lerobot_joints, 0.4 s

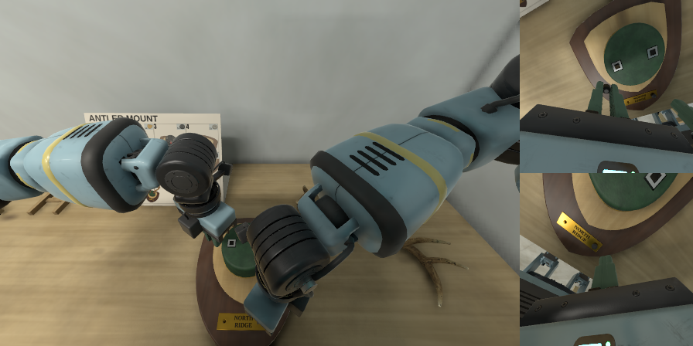R joints 132 13 -109 132 -83 67 61, 268 -30 963, -1 -1 -100, 81 -59 0, 0. L joints 115 33 -90 122 92 -90 54, 380 100 992, 1 0 -100, -58 -82 0, 13. Torso joints 448. Base. Head 0 42. Camera 172 0 1369, 74 0 -67, 0 -100 0
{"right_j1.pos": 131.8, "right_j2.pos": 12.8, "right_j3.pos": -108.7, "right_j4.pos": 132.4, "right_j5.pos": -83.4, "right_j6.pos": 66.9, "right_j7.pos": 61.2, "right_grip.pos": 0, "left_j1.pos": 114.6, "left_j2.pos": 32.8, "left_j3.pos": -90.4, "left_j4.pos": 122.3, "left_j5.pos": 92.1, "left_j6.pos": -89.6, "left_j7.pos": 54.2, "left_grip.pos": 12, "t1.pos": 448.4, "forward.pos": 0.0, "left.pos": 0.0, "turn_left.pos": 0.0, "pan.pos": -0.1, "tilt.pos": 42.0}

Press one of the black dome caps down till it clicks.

{"right_j1.pos": 137.0, "right_j2.pos": 29.9, "right_j3.pos": -108.4, "right_j4.pos": 132.7, "right_j5.pos": -75.9, "right_j6.pos": 72.2, "right_j7.pos": 43.1, "right_grip.pos": 0, "left_j1.pos": 109.5, "left_j2.pos": 28.8, "left_j3.pos": -94.1, "left_j4.pos": 135.7, "left_j5.pos": 84.2, "left_j6.pos": -87.7, "left_j7.pos": 105.8, "left_grip.pos": 0, "t1.pos": 446.8, "forward.pos": 0.0, "left.pos": 0.0, "turn_left.pos": 0.0, "pan.pos": 0.0, "tilt.pos": 42.0}
